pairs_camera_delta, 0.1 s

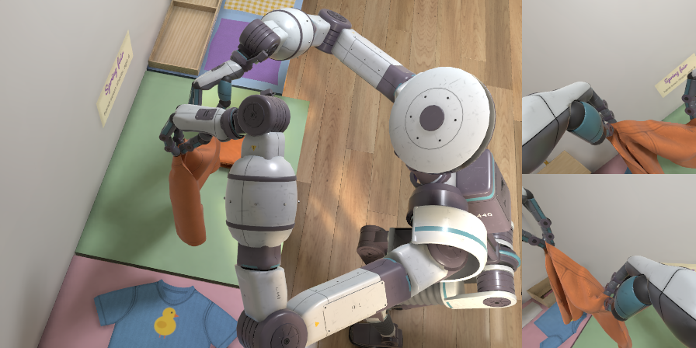R -136 -135 1536, -9 97 23, -99 -7 -12, 0, tips 22 54 150, 31 70 154, 6 69 152. L -177 -62 1321, -38 52 76, 90 41 16, 0, tips 20 -54 151, 33 -65 154, 6 -66 153. Base. Camera 2389, 6 -52 -85

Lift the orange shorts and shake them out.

R: position x=+0 y=-2 z=-1 rotation rx=+0.1 ry=-0.3 rz=-0.1 thumb thumb_x=+3 thumb_y=+19 thumb_z=-9 index index_x=-2 index_y=-18 index_z=-8 middle middle_x=+0 middle_y=-5 middle_z=-2 | L: position x=+0 y=+2 z=+1 rotation rx=+0.7 ry=+0.4 rz=+0.1 thumb thumb_x=+5 thumb_y=-22 thumb_z=-10 index index_x=-4 index_y=+19 index_z=-9 middle middle_x=+0 middle_y=+7 middle_z=-4 | base forward=+0 left=+0 turn_left=+0.0
